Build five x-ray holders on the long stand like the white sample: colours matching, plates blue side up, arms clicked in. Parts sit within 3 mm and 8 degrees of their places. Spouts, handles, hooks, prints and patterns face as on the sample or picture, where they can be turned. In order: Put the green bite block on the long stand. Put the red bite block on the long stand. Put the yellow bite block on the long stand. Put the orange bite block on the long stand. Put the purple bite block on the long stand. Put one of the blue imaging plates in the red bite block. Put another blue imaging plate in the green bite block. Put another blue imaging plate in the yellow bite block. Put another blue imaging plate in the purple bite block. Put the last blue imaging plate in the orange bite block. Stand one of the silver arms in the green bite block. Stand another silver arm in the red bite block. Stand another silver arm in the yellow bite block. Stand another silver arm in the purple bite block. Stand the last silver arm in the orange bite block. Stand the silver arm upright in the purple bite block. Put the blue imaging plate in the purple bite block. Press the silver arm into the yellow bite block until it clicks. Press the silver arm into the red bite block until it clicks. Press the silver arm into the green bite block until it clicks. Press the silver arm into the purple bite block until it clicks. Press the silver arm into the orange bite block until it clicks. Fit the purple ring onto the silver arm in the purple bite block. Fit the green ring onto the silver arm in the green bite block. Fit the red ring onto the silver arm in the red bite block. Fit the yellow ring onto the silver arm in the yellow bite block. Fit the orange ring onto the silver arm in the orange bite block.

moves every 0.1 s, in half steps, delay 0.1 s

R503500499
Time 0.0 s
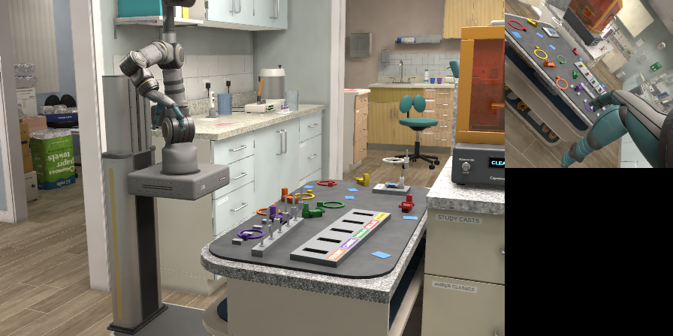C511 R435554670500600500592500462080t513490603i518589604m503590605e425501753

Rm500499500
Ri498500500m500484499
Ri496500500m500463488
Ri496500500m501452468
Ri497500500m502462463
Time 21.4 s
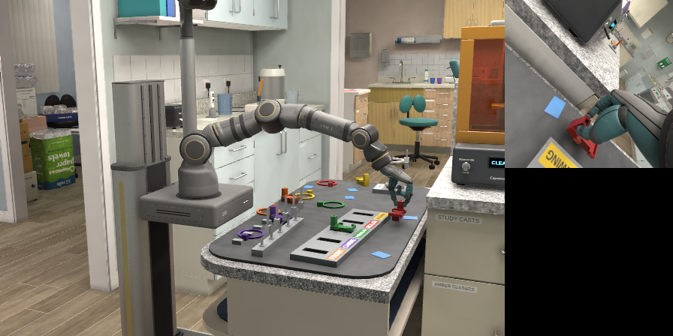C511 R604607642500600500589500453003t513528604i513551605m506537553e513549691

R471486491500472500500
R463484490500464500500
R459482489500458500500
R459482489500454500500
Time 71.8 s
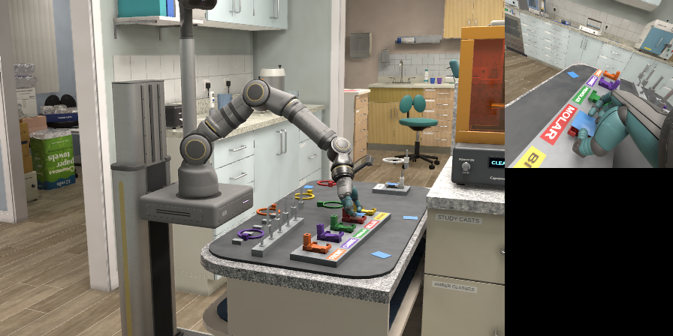C511 R571613628540589478452500412015t514519591i514557591m505536559e504533695

hold
R500500500
R498504499500502500500
R497510501500504500500
R497516501
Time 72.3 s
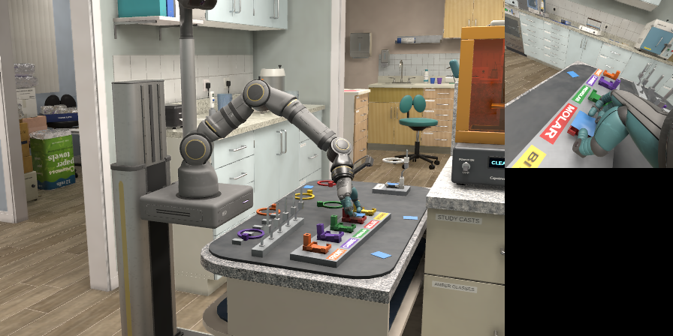C511 R571614628540589478451500413015t514519591i514557591m505536559e504533695

R500516500
hold
R498506499
Rt501500500m500500501
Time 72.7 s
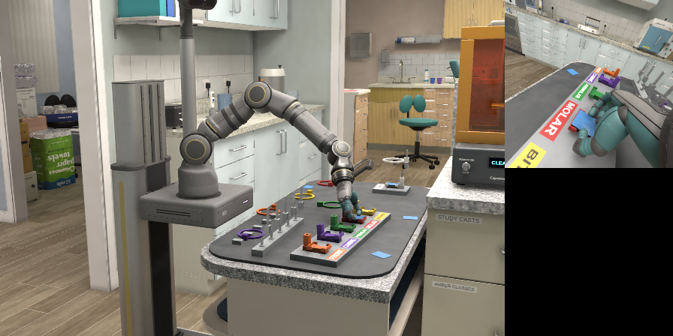C511 R571615628540589477450500413015t514519591i514557591m505536559e505534695

hold
hold
Ri500499500
hold
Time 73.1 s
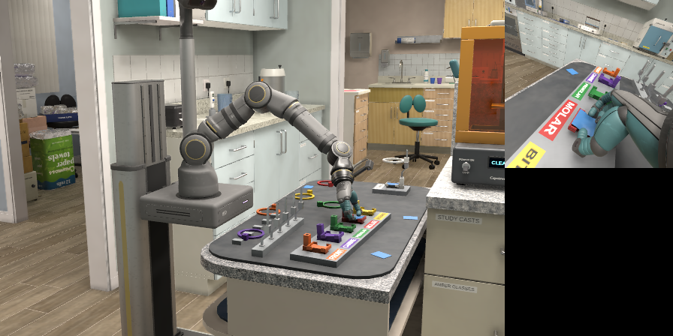C511 R571616628539589478450500413015t515519591i514557591m505536559e505534695

Rt499500500i500501500m500501500
Rt499498500i500502500m500501500
Rt499497500i500503500m499500500
Rt500496500i500503500m500500501
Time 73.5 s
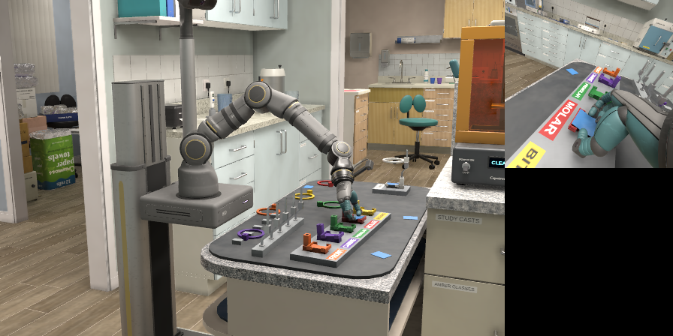C511 R571616628539589478450500413018t514517591i514559591m505537558e505534695

Rt499495500i499507500
Rm500500502
Ri499505500m500499504
Rt500499500m500499504
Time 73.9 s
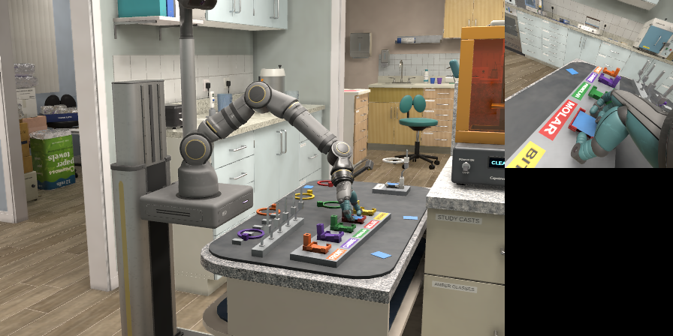C511 R571616628539589478450500413025t513513591i514565591m505536559e505534695

R501498498m500500505
R501488498
R501476498m500501503
R500468500m500501500
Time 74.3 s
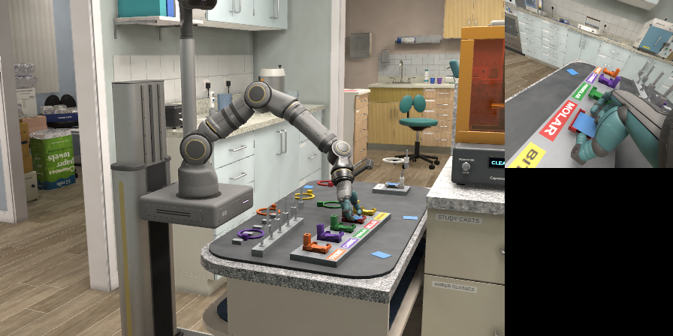C511 R571614628540589477450500413026t513512591i513566591m505536564e504534695

R500468500
hold
R499490497m500500499
hold
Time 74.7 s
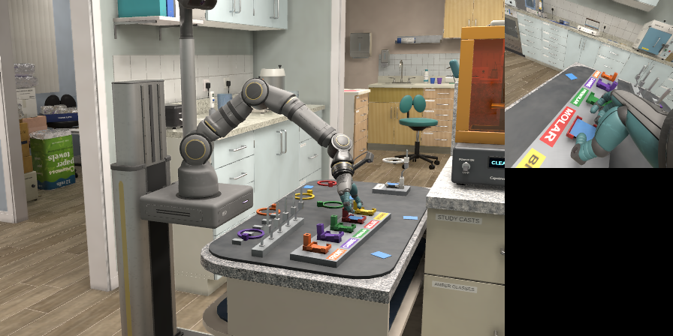C511 R571610628540589477450500413026t513512591i513566591m505537563e503532695

hold
hold
R518496508500494500500t500499500i500502500
R538494518500484500500
R565494533500474500500
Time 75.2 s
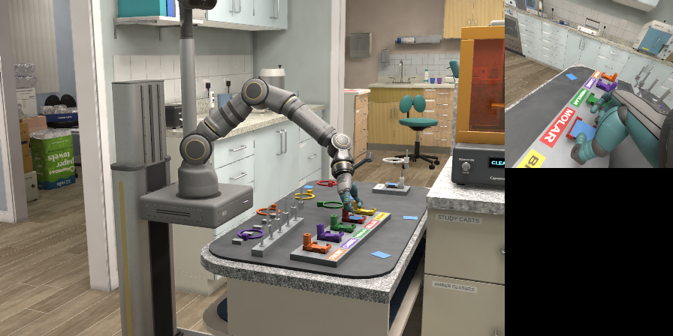C511 R572610628540589478451500413027t513512591i513566591m505537563e503532695

R584496541500466500500
R596500547500460500500
R602504549500458500500
R604510550500458500500e529546494
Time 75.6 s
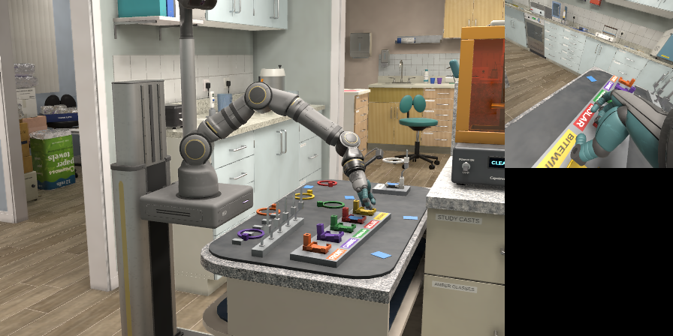C511 R588609637543589487472500404028t513511591i513568591m505537563e507537694

R603518551500458500500e531554487
R599524550501458498500e530560478
R593528544501460498500e529568475
R573524534501468498500
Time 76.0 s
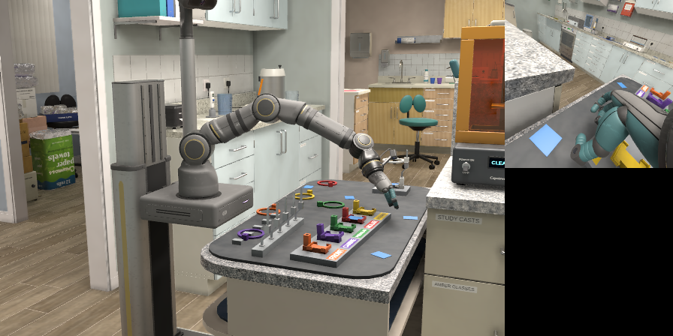C511 R606613647545589499498500400028t513511591i513568591m505537563e512548691

R553518525501478498500
R529508513501488498500
hold
hold
